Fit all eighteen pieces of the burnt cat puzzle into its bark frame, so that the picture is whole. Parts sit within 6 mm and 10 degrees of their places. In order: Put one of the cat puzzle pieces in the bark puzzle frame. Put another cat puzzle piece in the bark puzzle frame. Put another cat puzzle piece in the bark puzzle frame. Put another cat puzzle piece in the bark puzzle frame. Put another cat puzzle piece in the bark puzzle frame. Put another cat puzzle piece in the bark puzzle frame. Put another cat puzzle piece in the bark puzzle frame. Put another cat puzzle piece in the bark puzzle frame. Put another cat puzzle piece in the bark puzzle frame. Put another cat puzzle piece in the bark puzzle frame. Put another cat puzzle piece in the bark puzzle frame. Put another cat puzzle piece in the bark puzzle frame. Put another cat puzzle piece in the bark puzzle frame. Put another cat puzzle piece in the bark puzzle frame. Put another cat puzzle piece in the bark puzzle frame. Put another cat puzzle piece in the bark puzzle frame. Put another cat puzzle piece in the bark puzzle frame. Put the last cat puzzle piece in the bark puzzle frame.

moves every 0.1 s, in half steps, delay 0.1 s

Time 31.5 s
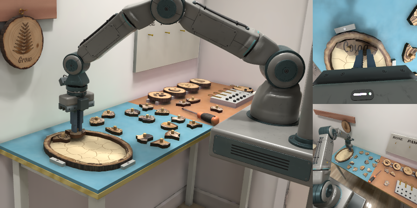C518 R444628576500600500568500573010e515520558

hold
R503498500
R503494500499500498500
R500492500
hold
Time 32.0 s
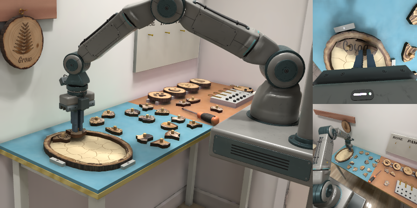C518 R445627576500600500568500573010e515519558

hold
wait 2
R500500500501502502500
R498502501
R498506501
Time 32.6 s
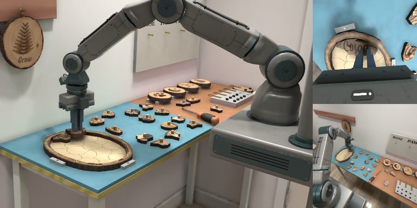C518 R445627576500600500569500573010e515519558

R500512503
R500514500
R500514500500498500500
R498520501
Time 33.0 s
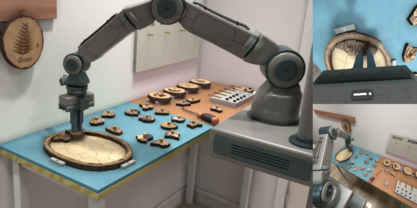C518 R444628576499600500569500573010e514520558

R500502500500500500500
hold
hold
hold
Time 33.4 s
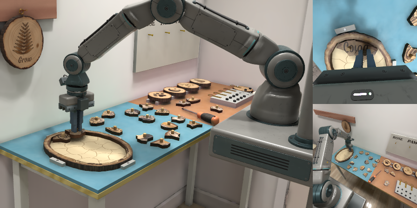C518 R444628576499600500568501573010e515519558

hold
hold
R503496500499500496500
R504492499
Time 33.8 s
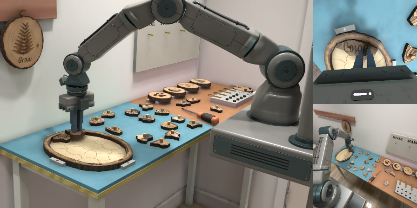C518 R444628576499600500568501573010e515519558

hold
hold
hold
hold
hold
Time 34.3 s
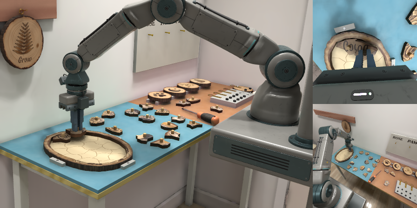C518 R445627576501600500568500573010e515519558

hold
R498502501
R498506501
R498510501
R500512500501500502500
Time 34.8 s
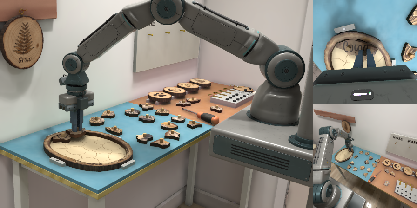C518 R444628576501600500568500573010e514520558

R500514500
R498518501
R498522501500498497500
R500502500502500499500
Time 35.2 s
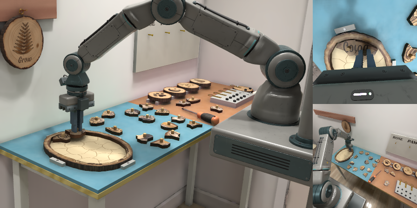C518 R444628576499600500568501573010e514520559

hold
hold
hold
hold
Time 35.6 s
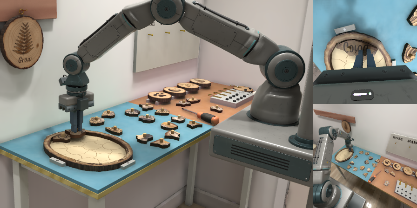C518 R444628576499600501568500573010e514520558

hold
hold
R503498500499500498500
R503494500
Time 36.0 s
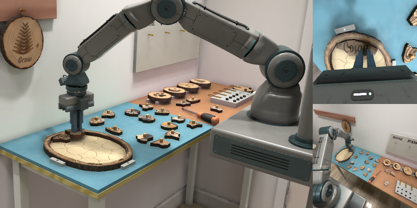C518 R444628576500600501568500573010e514520558

hold
hold
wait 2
R502498499
R502500499
